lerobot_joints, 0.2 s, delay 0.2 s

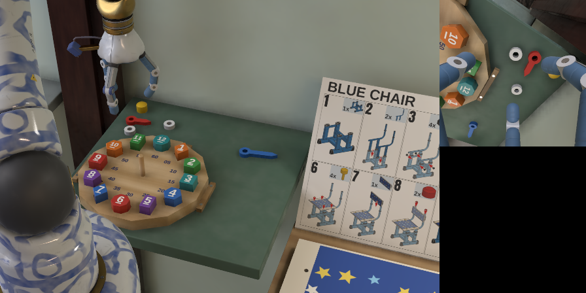R joints -38 52 -42 83 36 61 -10, 581 110 101, -3 -2 -100, 100 -2 -3, 80, tips 0 -55 147, 39 22 146, -39 23 146. Torso joints 542. Base. Camera -544 -453 935, 75 24 -62, 30 -95 0
{"j1.pos": -38.2, "j2.pos": 51.6, "j3.pos": -42.0, "j4.pos": 83.0, "j5.pos": 35.7, "j6.pos": 61.3, "j7.pos": -9.8, "grip.pos": 56, "thumb_x.pos": 0.0, "thumb_y.pos": -54.6, "thumb_z.pos": 146.6, "index_x.pos": 38.6, "index_y.pos": 22.1, "index_z.pos": 145.5, "middle_x.pos": -38.9, "middle_y.pos": 22.6, "middle_z.pos": 145.7, "t1.pos": 542.0, "forward.pos": 0.0, "left.pos": 0.0, "turn_left.pos": 0.0}

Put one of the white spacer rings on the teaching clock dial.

{"j1.pos": -38.5, "j2.pos": 53.3, "j3.pos": -42.5, "j4.pos": 83.3, "j5.pos": 37.7, "j6.pos": 60.2, "j7.pos": -10.9, "grip.pos": 33, "thumb_x.pos": 0.0, "thumb_y.pos": -37.9, "thumb_z.pos": 139.9, "index_x.pos": 21.4, "index_y.pos": 12.9, "index_z.pos": 132.5, "middle_x.pos": -22.7, "middle_y.pos": 12.5, "middle_z.pos": 132.3, "t1.pos": 541.7, "forward.pos": -0.2, "left.pos": 0.0, "turn_left.pos": 0.0}
